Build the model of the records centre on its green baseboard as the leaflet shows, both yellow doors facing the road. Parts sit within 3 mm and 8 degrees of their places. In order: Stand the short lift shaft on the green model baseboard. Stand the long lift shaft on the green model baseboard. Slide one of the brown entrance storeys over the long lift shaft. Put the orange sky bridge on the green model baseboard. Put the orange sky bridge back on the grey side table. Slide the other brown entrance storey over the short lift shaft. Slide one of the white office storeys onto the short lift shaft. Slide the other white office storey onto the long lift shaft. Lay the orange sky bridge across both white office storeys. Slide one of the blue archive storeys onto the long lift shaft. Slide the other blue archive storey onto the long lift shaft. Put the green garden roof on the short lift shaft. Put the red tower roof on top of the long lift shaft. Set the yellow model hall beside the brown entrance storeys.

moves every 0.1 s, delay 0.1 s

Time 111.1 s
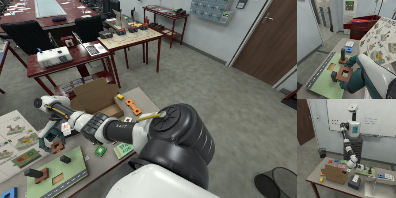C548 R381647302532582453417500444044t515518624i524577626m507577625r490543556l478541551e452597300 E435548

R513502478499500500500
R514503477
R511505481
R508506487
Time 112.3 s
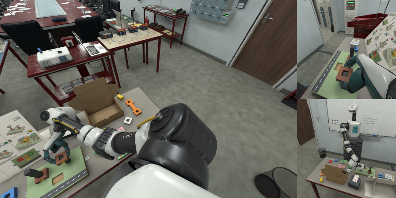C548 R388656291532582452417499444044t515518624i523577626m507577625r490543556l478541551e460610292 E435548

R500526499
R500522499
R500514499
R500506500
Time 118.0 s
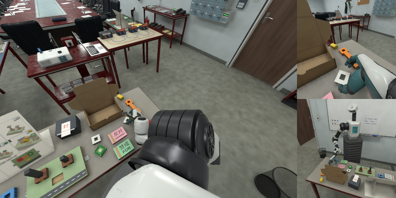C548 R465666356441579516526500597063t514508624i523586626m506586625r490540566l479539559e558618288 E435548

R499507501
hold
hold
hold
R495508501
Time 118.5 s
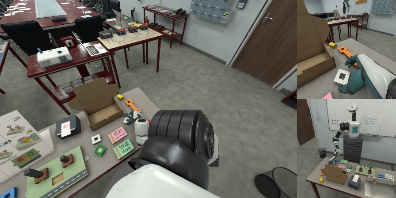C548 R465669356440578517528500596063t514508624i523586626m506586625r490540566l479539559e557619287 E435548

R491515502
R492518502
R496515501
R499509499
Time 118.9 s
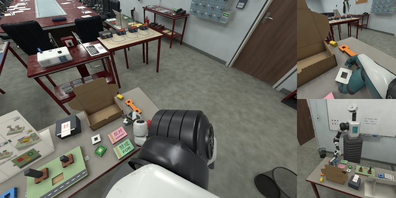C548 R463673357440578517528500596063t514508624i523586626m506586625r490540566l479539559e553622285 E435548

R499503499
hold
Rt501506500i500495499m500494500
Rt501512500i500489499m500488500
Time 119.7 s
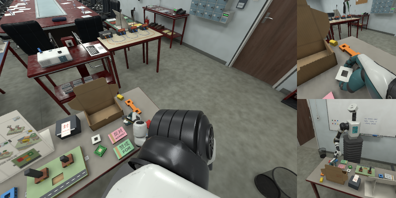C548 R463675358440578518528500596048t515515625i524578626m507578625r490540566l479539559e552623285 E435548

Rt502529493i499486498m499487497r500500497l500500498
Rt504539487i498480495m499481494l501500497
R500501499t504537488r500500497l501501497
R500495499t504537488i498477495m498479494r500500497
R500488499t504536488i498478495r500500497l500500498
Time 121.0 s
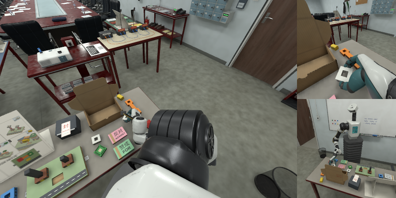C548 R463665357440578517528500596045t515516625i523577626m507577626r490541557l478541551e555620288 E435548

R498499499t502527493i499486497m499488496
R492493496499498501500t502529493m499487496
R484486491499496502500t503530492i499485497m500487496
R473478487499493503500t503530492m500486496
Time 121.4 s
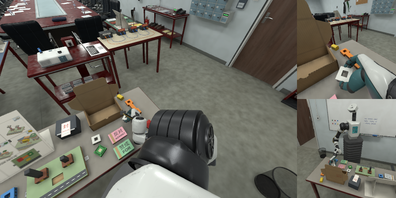C548 R462664357440578517527500596044t515517624i523576625m506576625r490543556l478542551e555620288 E435548

R463472485498491504500m500487496
R455472489498490504500t502528493
R450478494498490503500
R447483500498490502500t502526494i499487497m499488497
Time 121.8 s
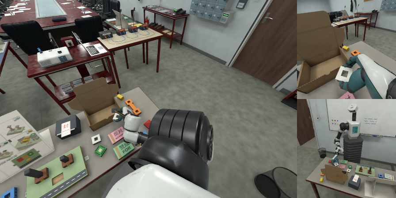C548 R447653351434575507515504599044t515517624i523576625m507576625r490543556l478542551e546625285 E435548

R445488503499491500500t502525494m499489497
R445491505500492498500t502524495i499488498
R446493505501492497500
R449493504503493496500
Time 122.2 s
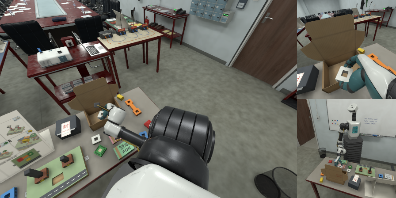C548 R427647351433574498503506600044t515517624i523576625m506576625r490543556l478542551e522631286 E435548

R454494502504495496500
R467496501504497496500
R480498500503499497500
R491499500502500499500t502526494i499487498
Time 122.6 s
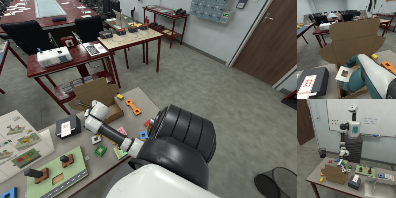C548 R406645353438578495494502600044t515517624i523576625m506576625r490543556l478542551e500631286 E435548

hold
hold
hold
B498499503
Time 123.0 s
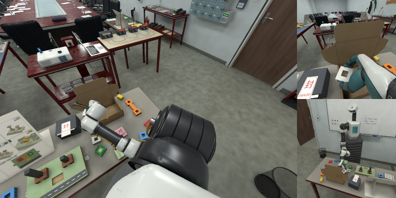C548 R403644353439579496494500600044t515517624i523576626m506576625r490543556l478542551e497630285 E435548

B492497513
B484494528
B475490542
B468487554
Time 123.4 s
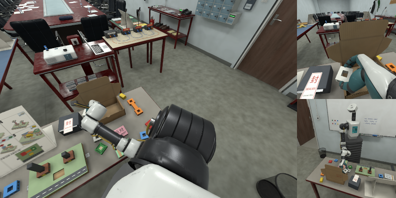C548 R404645353439579496494500600044t515517624i523576626m506576625r490543556l478542551e498630285 E436548

B463484564
B460482570
B458481573
B459482573
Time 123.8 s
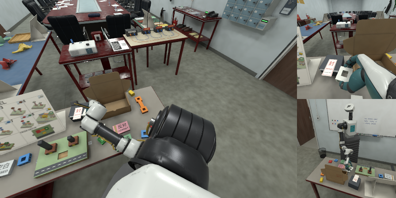C548 R403644354439579496494500600044t515517624i523576626m506576625r490543556l478542551e496630286 E435548

B460483570
B464485562
B469487554
B477490542
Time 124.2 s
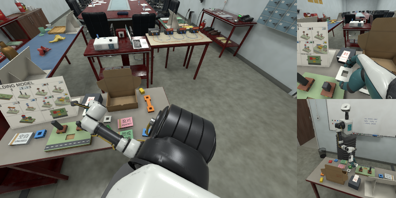C548 R403644354439579496494500600044t515517624i523576626m506576625r490543556l478542551e497630285 E435548

B484493528
B492497513
hold
hold
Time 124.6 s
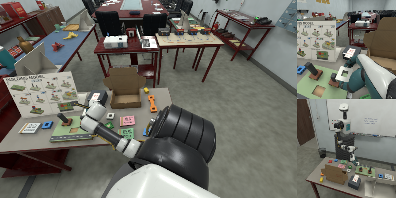C548 R403644353439579496494500600044t515517624i523576626m506576625r490543556l478542551e497630285 E435548

hold
Rt501525494m500489497
hold
hold
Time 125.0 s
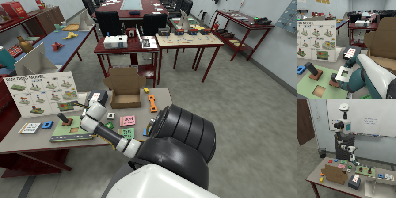C548 R403644353439579496494500600044t515517624i523576626m507576625r490543556l478542551e497630285 E435548

hold
R498504499
R497507499501499499500
R497506498
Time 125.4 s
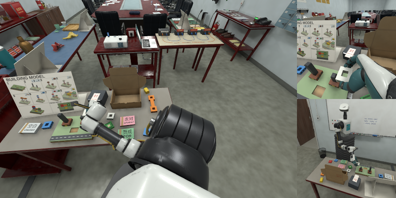C548 R403645353439579496494500600044t514517624i524576626m507577625r490543556l478542551e497630285 E435548

R497503498
R498501499
hold
Rt503524494
hold
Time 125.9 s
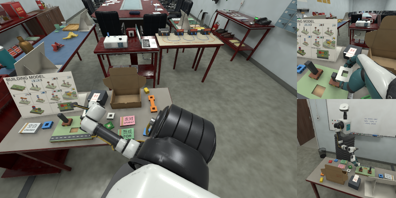C548 R402647353440580496493500600044t514517624i524576626m507577625r490543556l478542551e496630285 E435548

hold
R491501498
R481501498500500501500
R475502498499501501500
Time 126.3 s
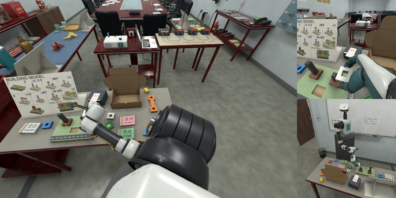C548 R401647353440580496493499600044t515517624i524576626m507576625r490543556l478542551e495630285 E435548

R475504498
R480505498
R487507498
R494507499500500501500
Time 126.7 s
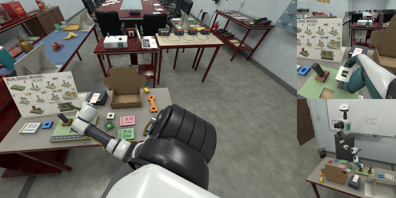C548 R391648353439579496494500600044t515517624i524576626m507576625r490543556l478542551e487627284 E435548

R498508499
R501509499
R501510499
R500516499
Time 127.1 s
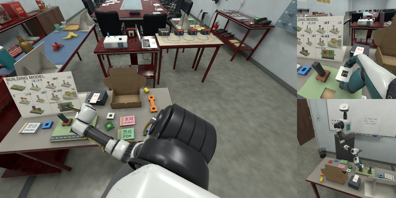C548 R389651353438578496494501600044t515517624i524576626m507576625r490543556l478542551e486627284 E435548

R500523499500501500500
R500525499
R500523498
R500514499
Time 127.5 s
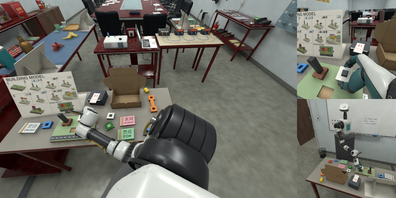C548 R389660353438579496494501600044t515517624i524576626m507576625r490543556l478542551e486627284 E435548

R500506499
hold
R500501499
hold
hold
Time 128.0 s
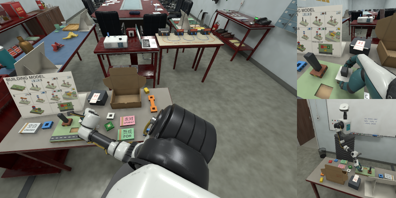C548 R389663353438578496495501600044t515517624i524576626m507576625r490543556l478542551e487627284 E435548

Rt502519497i499490498m500492498
Rt501506499i500497499m500497499
Rt500499500i500501500m500501500
Rt500497500i500503500m500503500
Rt500496500i500505500m500505500
Rt500493500i500508500m499508500r500500503l501498504
Rt500495500i500505500m499505500r500499504l500499503
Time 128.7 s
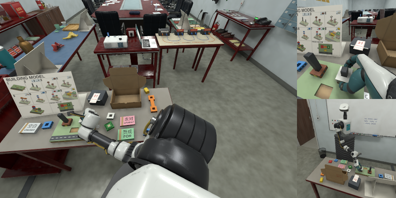C548 R389663353438578496495501600050t515514624i524578625m507579625r490543556l478542551e487627284 E435548

Rr500498507l501498506
R501499499r500499504l500499503
R503493499t500501500r499501503l500500503
R506487500t500499500i500501500m500501500r500500502l500500502
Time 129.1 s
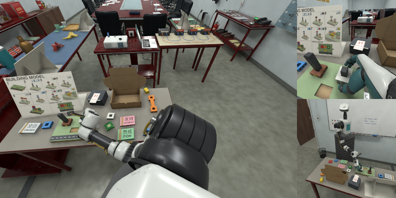C548 R390663353438578496495501600061t515508624i524584625m506585625r490541562l479539556e487627284 E435548

R510483501500501501500r500500502
R515483502499502502500
R524488505499502502500i500501500r500499501l501500501
R533494508500503501500r500499501
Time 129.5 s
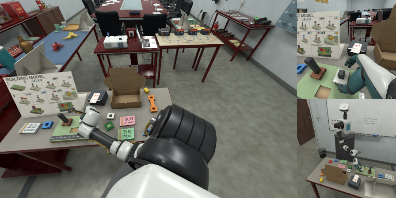C548 R394657353437578497496501600062t515508624i524585625m506586625r490541565l478539558e491629284 E435548

R540502511501503501500r500499501
R543507513501504500500
R545511514501503499500
R544513514501503498500
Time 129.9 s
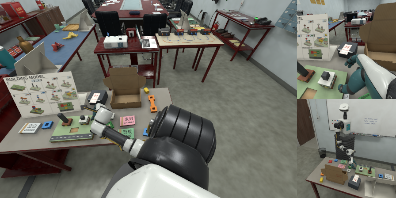C548 R410656358436577500501501600063t515508624i524586625m506586625r490540566l479539559e506631287 E435548

R541517514501502497500
R534519513501501497500
R523521510500500498500
R511519507
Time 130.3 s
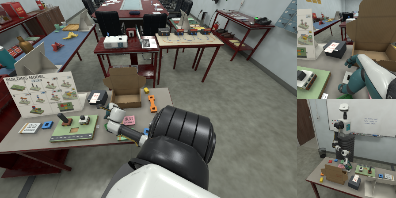C548 R427663365439579503504499600063t515508624i524586625m506586625r490540566l479539559e522630293 E435548

R504513503499500499500
R501507501
hold
hold
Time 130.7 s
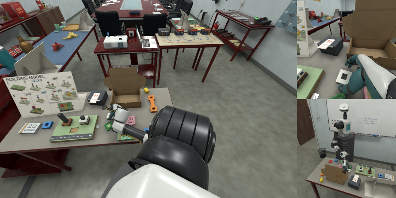C548 R430668367439580502503500600063t515508624i524586625m506586625r490540566l479539559e524629294 E435548

hold
R496509499501499500500
R493516500
R494518500500499499500
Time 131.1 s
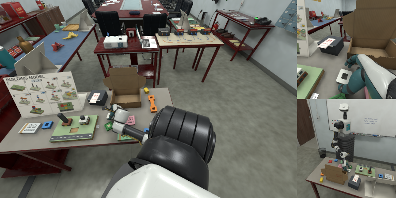C548 R429671367440580502503500600063t515508624i524586625m506586625r490540566l479539559e523629294 E435548

R496514499
R498509499
hold
R500503499
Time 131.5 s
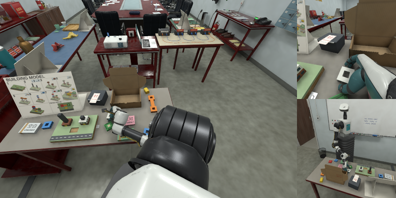C548 R428675367440580502502499600063t515508624i524586625m507585625r490540566l479539559e520630293 E435548

Rt500507500i500494500m500494501
Rt500513500i500488500m500488501
Ri500488500
Rt501509499i500496499m499495499
Rt502522495i499491498m499492497r500500497l500500498
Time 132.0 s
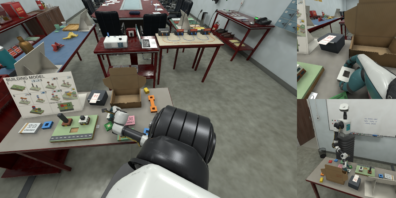C548 R428675367440580502502499600048t515516624i524578626m507579626r490540566l479539559e520630293 E435548

Rt504536489i498484496m498485495
R501501499t504536488i498481496m498483495r500500497l501500497
R501495499t504537488i498477495m498479494r500500497
R500488499r500500497l501500498
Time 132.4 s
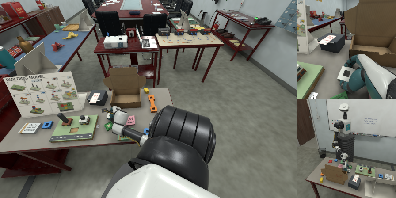C548 R428675367440580502502499600044t515519624i524578625m507578625r490540563l479539557e520630293 E435548

R499481499t503535489i498478496m499481495r500500497l500500498
R500479499t503533490i498482497m500484496r500500497l500500498
R500483499t503529492i499485497m500487496l500500498
R499489499t502525494i499487498m500488497r500501498l500501498
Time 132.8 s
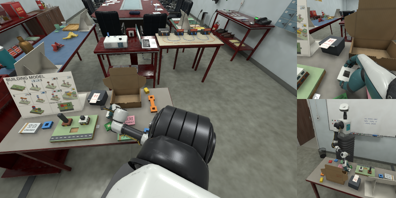C548 R428668367440580501502500600044t514518624i523577625m506577625r490540559l479540554e522630294 E435548

R499495499t502522495i499488498m500489497l500501498
R499498500t502520496m500490498r499501498
Rt501519496i499489498m499491498r499501499l500501499
Rt501521496
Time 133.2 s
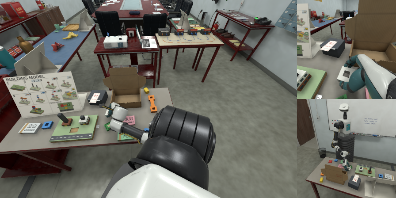C548 R428665367440580501502500600044t514518624i523577625m507577625r490541557l479540552e522629295 E435548

R499500499t502525494i499487498m499489497r500502499
R491495496501500501500t503528493i499485498m500487497
R481488493t503529492i499485497
R470481490501500502500m500487496
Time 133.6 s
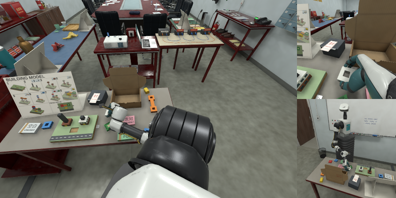C548 R427664367440580502502499600044t514518624i523577625m506577625r490543556l478541551e521630294 E435548

R461476488
R458474487500499502500t503528493
R456472486500498502500
R456473486500498501500t503527493i499486497m499488497
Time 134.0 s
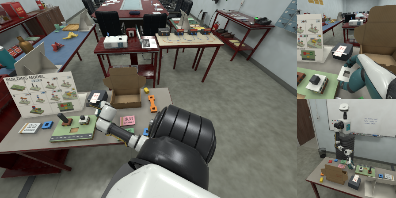C548 R414656363438578502502499600044t514518624i524577625m507577625r490543556l478541551e506631290 E435548

R455473486500498501500t503526494i499487498
R455474486500497500500
R455476486500496499500t503525494m499489497
R454480486500496499500t503524495
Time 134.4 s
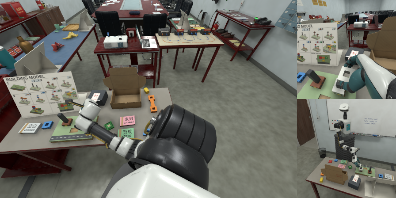C548 R393643357437577500498499600044t514518624i524577625m507577625r490543556l478541551e487627286 E435548

R456486488500496499500
R464493491500497499500
R473498494500497499500
R486501497500498499500
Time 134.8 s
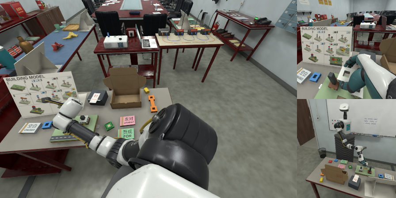C548 R375636352438579496493499600044t514517624i524577625m506577625r490543556l478541551e471620285 E435548

R494500498t502526494
hold
R500500499
hold
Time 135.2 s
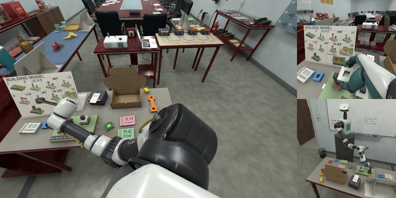C548 R371637351439579495491500600044t514517624i524577625m506577625r490543556l478541551e468618285 E435548

hold
R492500499
R483501498
R476501497
R475503497
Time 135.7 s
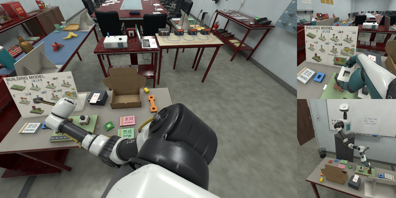C548 R367637351439579495491499600044t514518624i524577625m506577625r490543556l478541551e465616286 E435548

R480504497
R488505497
R495506498500500500500
R498507499
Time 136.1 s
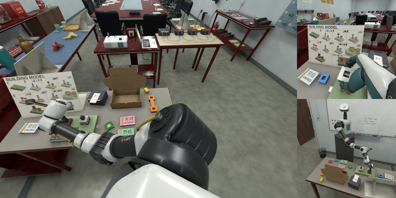C548 R359638350439579495491500600044t514517624i524577625m506577625r490543556l478541551e459610287 E435548

R500508499
R501509499
R501514499t503527493i498486497m500489497
R501520499
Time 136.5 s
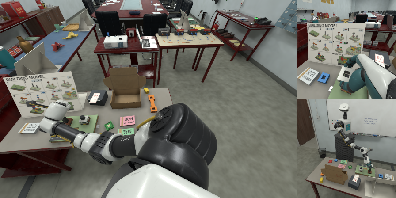C548 R358642350439579495491500600044t514517624i524577625m506577625r490543556l478541551e459610287 E435548

R501524499
R501527499t503528493i499485497m500488497
R500527499
R500527499
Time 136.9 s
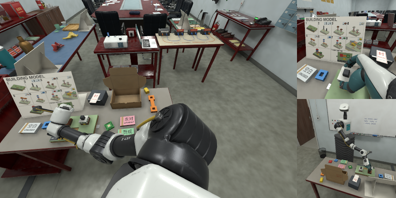C548 R358651350439579495491500600044t514518624i523577625m507577625r490543556l478541551e459610288 E435548

R501524499
R501521499
R500513499t502527493i499486497
R500506499
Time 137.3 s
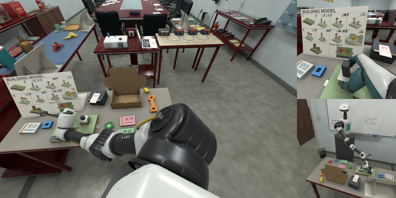C548 R358662350439579495491500600044t514518624i523577625m507577625r490543556l478541551e458609290 E435548

hold
hold
hold
Rt502520496i499489498m499491498
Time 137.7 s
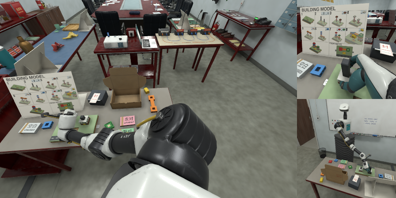C548 R358663350439579495491500600044t514518624i524577625m507577625r490543556l478541551e458608290 E435548

Rt501507499i500496499m500497499
Rt500499500i500501500m500501500
Rt500497500i500503500m500503500
Rt500496500i500505500m500505500
Rt500492500i500508500m500508500r500498504l500500503
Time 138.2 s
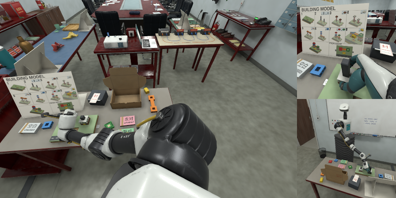C548 R358663350439579495491500600050t514515624i524579625m507580625r490543556l478541551e458608290 E435548

Rt501494500i500504500m500504500r500499504l500499503
Rt501497500m499501500r500498507l501498506
R501499500
R504492500r500499505l500500503
